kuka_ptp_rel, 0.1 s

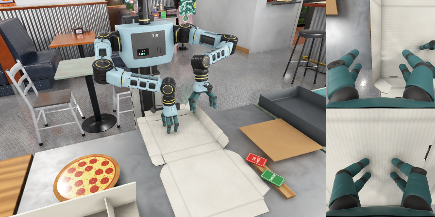R joints 75 15 -95 80 -103 79 68, 475 -20 17, 0 0 -100, -100 3 0, 47, tips 19 -32 131, 19 31 131, -19 31 131, -19 -31 131. L joints 77 45 -86 107 -111 82 -29, 493 151 101, 21 -1 -98, -3 -100 0, 93, tips 19 54 131, 19 -55 131, -19 -54 131, -19 54 131. Torso joints 688. Base. Camera 1296 -306 622, -83 26 -50, 32 95 -5

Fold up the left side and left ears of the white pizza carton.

R: PTP_REL {A1 -0.04, A2 0.01, A3 -0.02, A4 -0.01, A5 -0.03, A6 -0.05, A7 -0.01}
R: GRIP(50.2)
L: PTP_REL {A1 0.54, A2 -2.59, A3 -0.75, A4 -4.91, A5 -0.67, A6 -1.97, A7 -1.74}
L: GRIP(92.5)
